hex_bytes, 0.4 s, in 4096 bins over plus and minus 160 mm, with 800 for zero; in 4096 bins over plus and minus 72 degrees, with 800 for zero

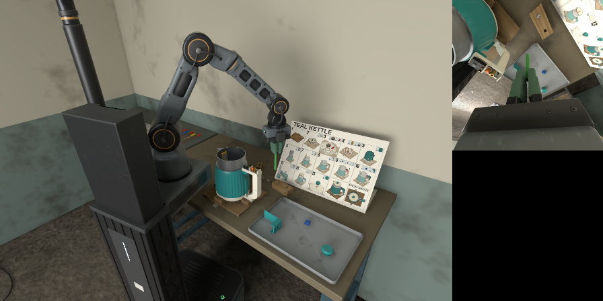R 173 482 888, 1 100 1, 97 -1 23, 7. Base. Camera 736, -3 47 88, 100 6 0

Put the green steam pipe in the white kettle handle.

6D34785E080A7F890FF1B800800800
